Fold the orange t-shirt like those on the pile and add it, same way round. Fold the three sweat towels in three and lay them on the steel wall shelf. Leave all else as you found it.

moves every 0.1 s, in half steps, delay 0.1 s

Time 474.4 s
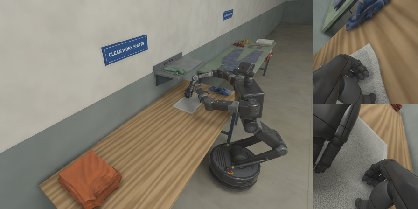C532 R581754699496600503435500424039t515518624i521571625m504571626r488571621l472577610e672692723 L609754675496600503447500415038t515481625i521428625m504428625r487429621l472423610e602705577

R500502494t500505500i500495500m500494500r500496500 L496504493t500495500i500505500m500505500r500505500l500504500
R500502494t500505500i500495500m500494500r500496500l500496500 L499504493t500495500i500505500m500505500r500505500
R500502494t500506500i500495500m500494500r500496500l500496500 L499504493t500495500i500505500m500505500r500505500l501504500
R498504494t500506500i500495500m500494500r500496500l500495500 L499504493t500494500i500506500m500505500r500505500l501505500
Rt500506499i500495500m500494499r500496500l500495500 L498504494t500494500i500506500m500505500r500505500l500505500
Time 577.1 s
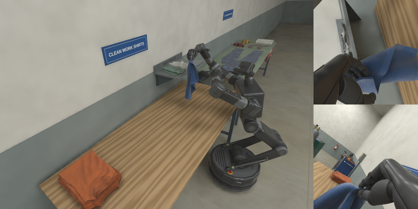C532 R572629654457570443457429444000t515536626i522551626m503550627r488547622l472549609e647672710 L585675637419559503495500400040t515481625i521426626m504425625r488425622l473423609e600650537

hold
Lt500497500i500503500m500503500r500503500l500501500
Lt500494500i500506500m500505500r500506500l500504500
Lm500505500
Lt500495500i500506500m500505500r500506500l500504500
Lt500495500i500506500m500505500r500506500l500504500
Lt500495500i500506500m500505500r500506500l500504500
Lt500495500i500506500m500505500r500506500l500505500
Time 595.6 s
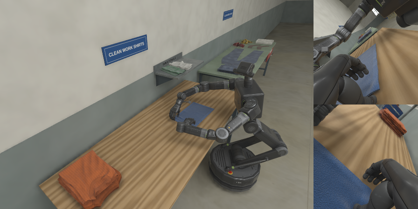C532 R530753598491599495440490421058t515506623i521579625m504579625r487580622l472582609e612705664 L562749558528586542447550431050t515486624i521421625m504420625r487420622l472418609e604722496

R502490499t500505501 L499484496
R501478502t500506501 L502476499497500503500
R504466502t500505501 L503470500495500504500
R504456502498500501500e498476504 L504466502494500505500
R504456502t500502500e498476504 L505466503492500506500
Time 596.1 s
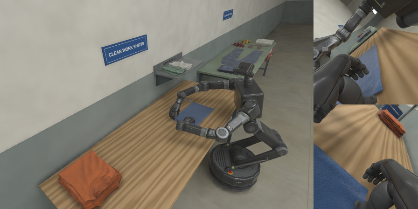C532 R530749597491599495440491421051t515513625i521579625m504579625r487580622l472582609e611703664 L561744556526588540447548430050t515486624i521421625m504420625r487420622l472418609e603719495

R504460502498500501500e498480501 L503468503492500506500e496478493
R506468500 L503476503492500506500
R507474502 L506482508492500506500
R512482505 L513488515491500505500
R519486513 L518490524491500505500
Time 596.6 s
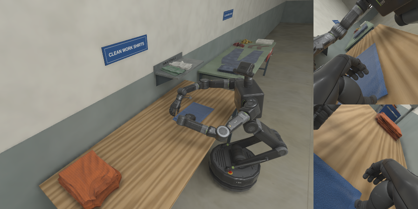C532 R530741597491599494440490421050t515514625i521579625m504579625r487580622l472582609e611698665 L562738557521592534444540427050t515486624i521421625m504420625r487420622l472418609e603715493

R527486519 L526492533491500508500
R535488528 L535492544491500508500
R542486530500500497500 L538492551491500508500
R544488533 L542492556491500508500
R545490535502500499500 L545494559491500508500e494496508
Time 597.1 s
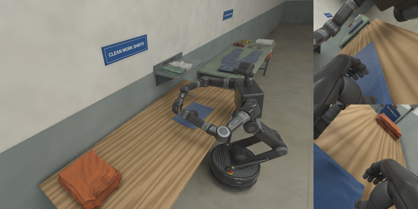C532 R537738602491599494440490421050t515514625i521579625m504579625r487580622l472582609e614697675 L568737565516595527442531425050t515486624i521421625m504420625r487420622l472418609e603715492

R547492536 L548496562491500505500e491496511
R547492536502500499500e526488549 L545494562492498506500
R545494538 L543494560492500506500
R541492536502500499500 L541494554492500506500
R539498533503500497500 L537498550494500505500
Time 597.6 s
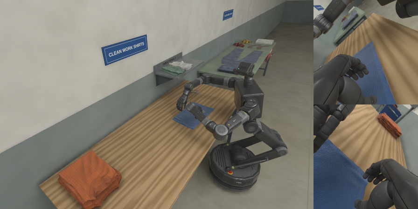C532 R550736612492600496439492421050t515514625i521579625m504579625r487580622l472582609e621695688 L580736581509598518440520422050t515486624i521421625m504420625r487420622l472418609e601714495

R534498531 L535498544494500505500
R533500530 L532502541494500505500
R533502530502500499500 L531502539494500505500
R532506528503500497500 L531504539495500504500
R532508528502502496500 L531506539495502504500
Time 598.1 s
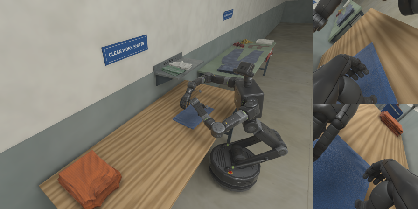C532 R558737620493600497439494421050t515514625i521579625m504579625r487580622l472582609e628695697 L588737592505599512440512421050t515486624i521421625m504420625r487420622l472418609e598714502

R532510528 L530510538495502504500
R532510528502502499500 L530512538495502504500
R532512528 L528514536495500504500
R532514528503502497500 L527514535495500504500e491496529
R530516529 L527516535495502504500
